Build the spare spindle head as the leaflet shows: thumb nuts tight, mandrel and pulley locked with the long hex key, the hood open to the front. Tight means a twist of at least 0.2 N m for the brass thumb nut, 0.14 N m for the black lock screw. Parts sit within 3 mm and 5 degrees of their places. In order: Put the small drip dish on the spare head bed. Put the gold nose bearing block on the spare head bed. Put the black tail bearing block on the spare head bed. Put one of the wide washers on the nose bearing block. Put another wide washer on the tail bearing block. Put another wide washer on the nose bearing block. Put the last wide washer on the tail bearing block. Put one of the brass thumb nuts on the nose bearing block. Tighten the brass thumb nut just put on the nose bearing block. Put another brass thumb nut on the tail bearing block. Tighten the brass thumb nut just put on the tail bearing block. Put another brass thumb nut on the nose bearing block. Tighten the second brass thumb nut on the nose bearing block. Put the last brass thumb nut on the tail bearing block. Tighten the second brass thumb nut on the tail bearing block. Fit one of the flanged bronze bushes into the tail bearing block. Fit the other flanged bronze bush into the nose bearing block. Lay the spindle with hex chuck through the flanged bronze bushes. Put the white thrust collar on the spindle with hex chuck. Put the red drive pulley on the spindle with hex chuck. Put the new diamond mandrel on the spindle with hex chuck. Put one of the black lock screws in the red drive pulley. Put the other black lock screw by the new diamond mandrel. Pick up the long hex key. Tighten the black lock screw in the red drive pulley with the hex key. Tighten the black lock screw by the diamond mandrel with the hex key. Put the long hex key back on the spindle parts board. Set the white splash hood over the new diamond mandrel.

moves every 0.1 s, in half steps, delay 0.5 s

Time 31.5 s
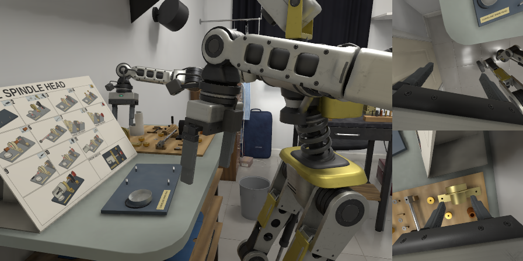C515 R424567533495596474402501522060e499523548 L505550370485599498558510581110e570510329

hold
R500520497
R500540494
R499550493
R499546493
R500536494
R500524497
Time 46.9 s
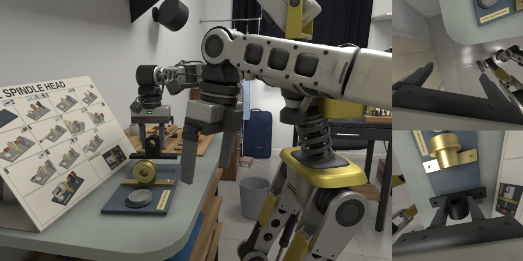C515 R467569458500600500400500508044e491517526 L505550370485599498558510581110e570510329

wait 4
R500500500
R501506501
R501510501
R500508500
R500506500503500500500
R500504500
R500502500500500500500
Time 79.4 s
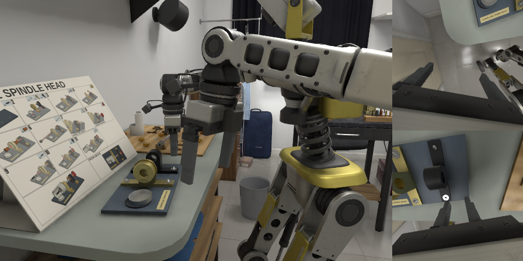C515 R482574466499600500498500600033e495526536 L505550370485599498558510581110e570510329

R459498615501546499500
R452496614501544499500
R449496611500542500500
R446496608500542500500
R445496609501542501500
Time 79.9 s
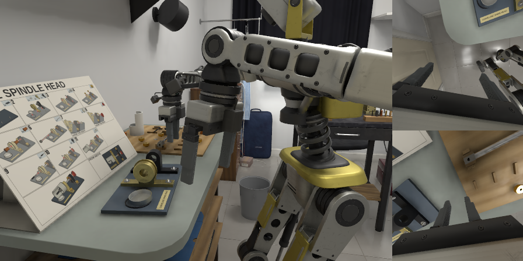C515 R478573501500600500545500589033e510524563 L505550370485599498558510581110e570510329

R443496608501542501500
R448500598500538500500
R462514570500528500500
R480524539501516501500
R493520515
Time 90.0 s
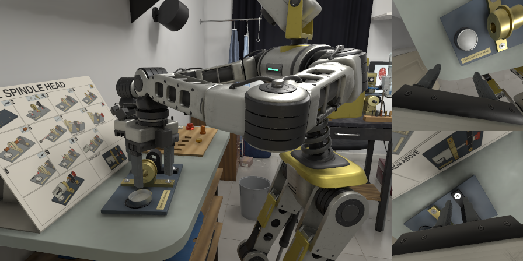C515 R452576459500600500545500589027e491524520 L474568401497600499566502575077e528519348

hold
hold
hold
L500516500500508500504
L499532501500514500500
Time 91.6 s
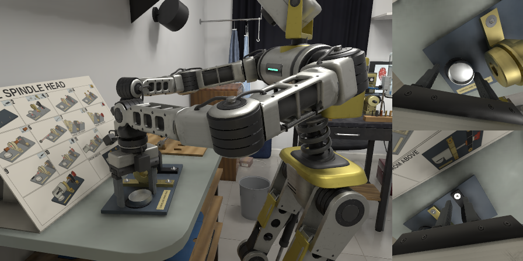C515 R452576459500600500545500589027e491524520 L463585411500600500573500569081e517527364

L500500500500500500490
hold
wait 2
L500500500500500500492
hold
hold
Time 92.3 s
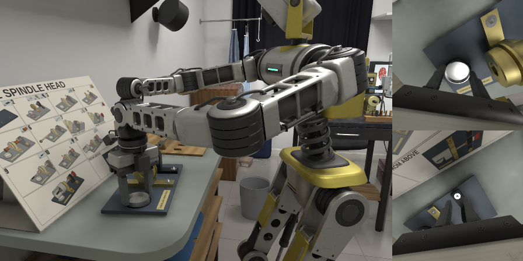C515 R452576459500600500545500589027e491524520 L463585411500600500573500569056e517527364

hold
L501502501
L501502501500500500516
hold
L501502501
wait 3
L500496500
L500482500
L499466499
L499460499
L499466499
L500480500
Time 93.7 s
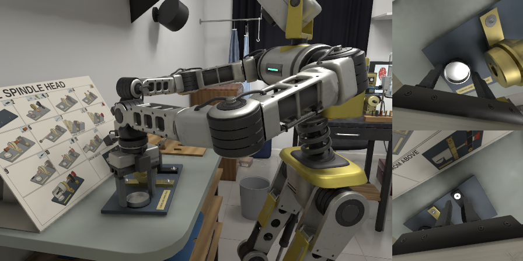C515 R452576459500600500545500589027e491524520 L463585412500600500573500569072e517527364

hold
hold
hold
hold
L500520500
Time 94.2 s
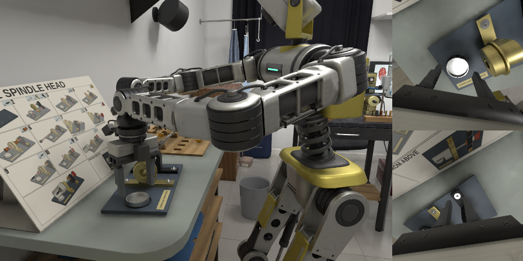C515 R452576459500600500545500589027e491524520 L463578412500600500573500569072e516524363

L500536500
L501540501
L501532501
L500518500
L500506500
hold
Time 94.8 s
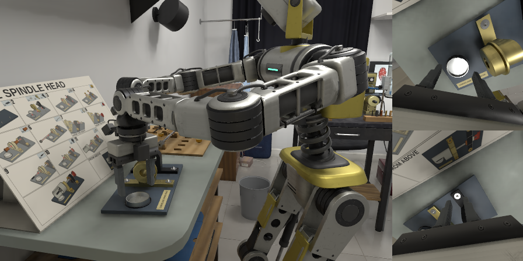C515 R452576459500600500545500589027e491524520 L463579411500600500572500569072e516524363

L501500501500500500479
hold
hold
hold
hold
L500500500501500499492
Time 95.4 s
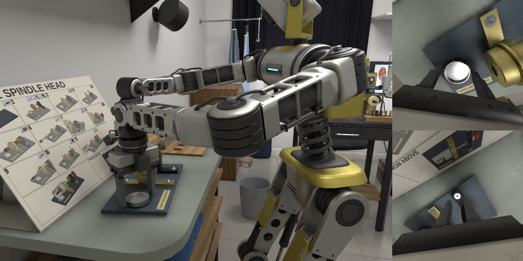C515 R452576459500600500545500589027e491524520 L463585412500600500573500569072e517527364

hold
L501502501
hold
L501502504
hold
hold
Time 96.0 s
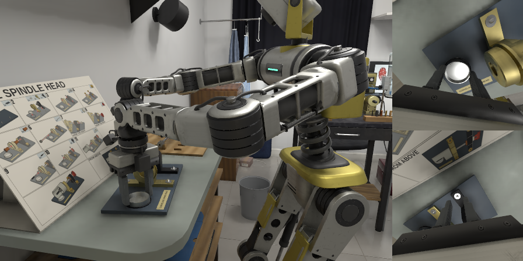C515 R452576459500600500545500589027e491524520 L463585412500600500572500569056e517527364

hold
L501500504
hold
hold
hold
L500500500500500500500
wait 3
R509498530500506500514 L500500500500500500516
R517496561500514500500 L500496500
R524494594500522500500 L503470500
R528492609500526500500 L510444496501500501500
R528492618500526500500 L533436471501496504500
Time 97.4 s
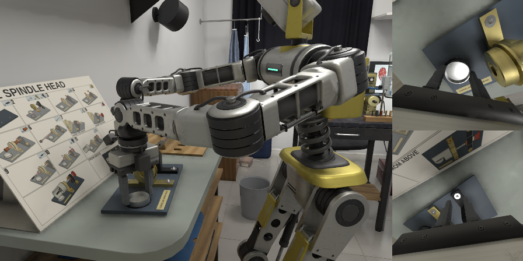C515 R452576459500600500545500589027e491524520 L463585412500600500572500569056e517527364

R522492621501526499500 L555440444500492506500
R507492622501528499500 L569448428498492507500
R492492622500528500500 L575452425498492507500
R477494620499526499500 L576454423500490506500
R464492615500526497500 L575454422500490506500
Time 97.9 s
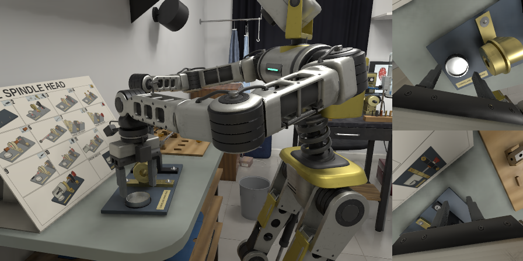C515 R457574480499600500560501580041e495524538 L464577411499600500572500569072e517525363

R452492614501526499500 L575454422500492506500
R445492609501524501500 L575454425500492506500
R443494608501524501500 L572456428500492506500
R445496601500522500500 L566460433500492506500
R459510573500516500500 L552470447500494506500
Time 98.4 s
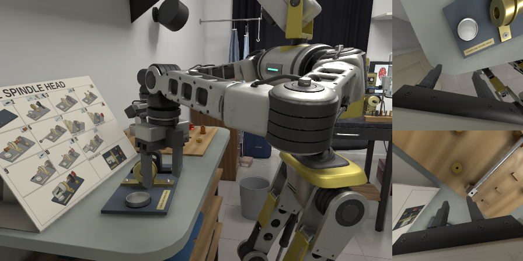C515 R456572513500600500578500563041e508522561 L483563392492600500566505575072e535519343

R477522542501508501500 L533480465500496503500
R490520518 L516490482
R494508506
hold
hold
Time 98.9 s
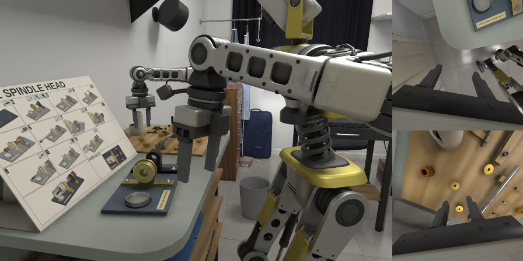C515 R442571541501600499590500544041e510520564 L502552373486599499560510579072e562512330

R500500497500502500500
hold
R500500500500500500500
R500500500
hold
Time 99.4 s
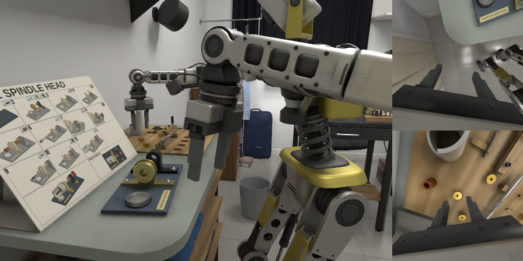C515 R440574545500600500590500543041e510521564 L505550370485599499559510580072e570510329

hold
R500520500
R500540500
R500550500
R500548500
R500538500
R500524500
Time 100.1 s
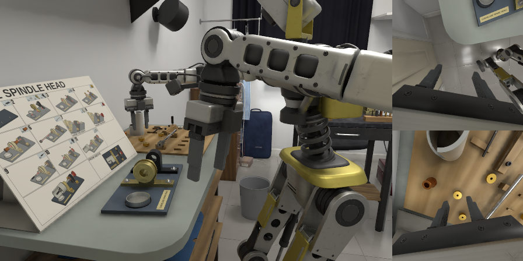C515 R440574544500600500591500542041e510521563 L505550370485599499559510580072e570510329

R500512500
hold
hold
R500498500500500500475
hold
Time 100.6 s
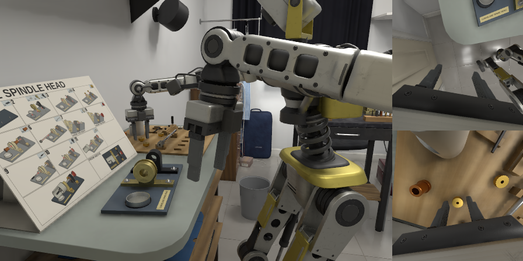C515 R440585544500600500591500542041e510525562 L505550370485599499559510580072e570510329

hold
hold
hold
hold
R500500500500500500490
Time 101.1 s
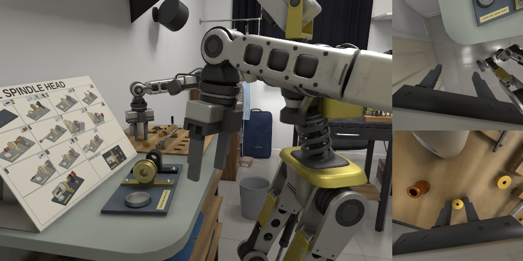C515 R440586544500600500591500542024e510525562 L505550370485599499559510580072e570510329

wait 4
R509482483500488500500
R519464462500474500500
R535460430500452500500
R547470405500436500500
R551474392500426500500
R551474389500424500500e483488486
R546474386499422499500e475490474
R540474386499422499500
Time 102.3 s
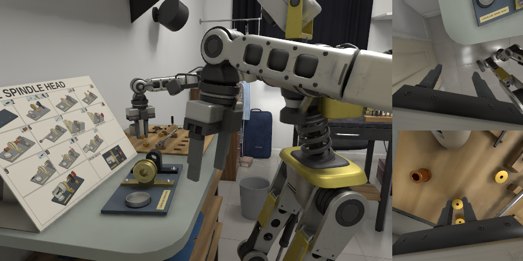C515 R442583541500600500586500550024e510524563 L505550370485599498559510580072e570510329

R533474390499424499500
R524476396500426500500
R514478408500432500500
R508480417500438500500
R500476411500434500500
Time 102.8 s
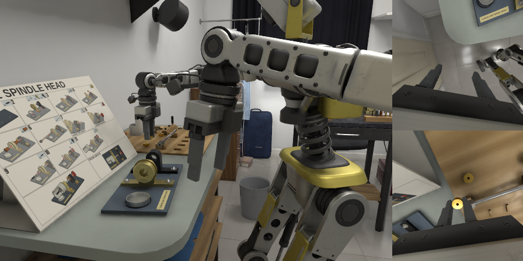C515 R456575510500600500530500595024e508522561 L505550370485599498559510580072e570510329

R496474398500426500500
R489474391500422500500 L500500500
R482474389500422500500
R473474386499422501500
R466476385499422501500
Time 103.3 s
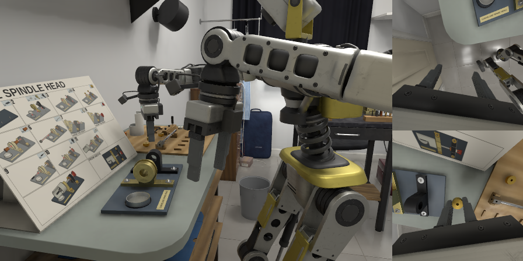C515 R460569484500600500467500594024e499521547 L505550370485599498559510580072e570510329

R465492389499424501500
R468514401499430501500
R478550435499454501500
R488578470500478503500
R494582494
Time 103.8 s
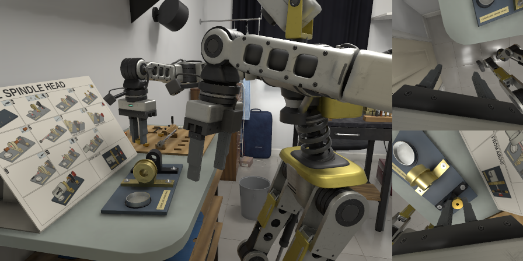C515 R456562455500600500413500549024e490516521 L505550370485599498559510580072e570510329

R497564500
R500534500
R500512500
hold
hold
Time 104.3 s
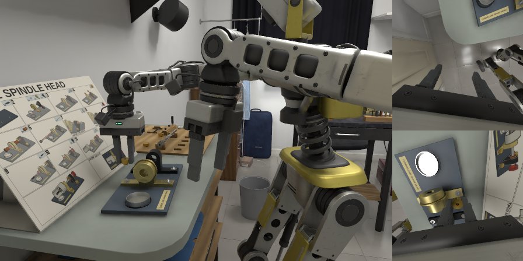C515 R450570437500600500400500508024e492516496 L505550370485599498559510580072e570510329

hold
hold
R500498500
hold
hold
hold
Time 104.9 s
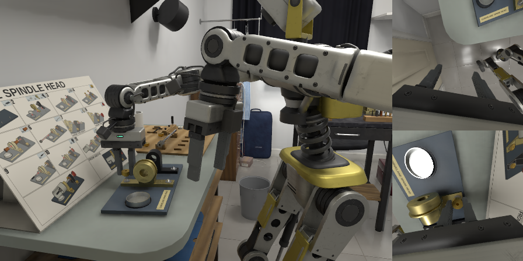C515 R450579437499600500400499508024e493521495 L505550370485599499559510580072e570510329

R500502500
R500508500500500497500
R501510501
R501510501
R499508501
hold
R500504500
R500504500
R500504500
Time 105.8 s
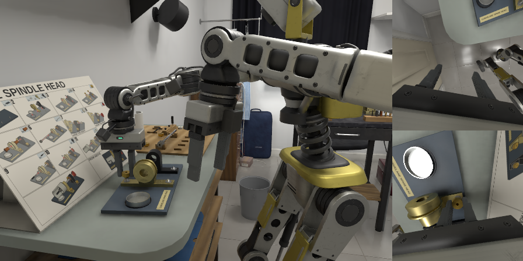C515 R450580437500600500400500508024e493521495 L505550370485599499559510580072e570510329

R501506501
R501504501
hold
hold
R501504501500546500500
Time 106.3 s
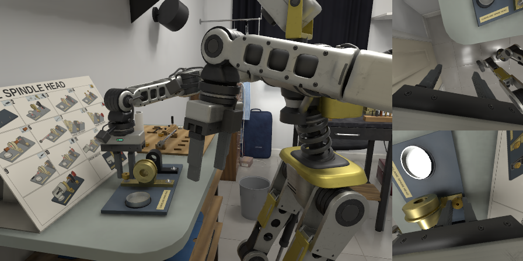C515 R450581437500600500400500508024e493522495 L505550370485599499559510580072e570510329

R501504501500592500500
R501504501500612500500
R501504501500616500500
R501504501500616500500
R500504503500616500500
R500504503500616500500
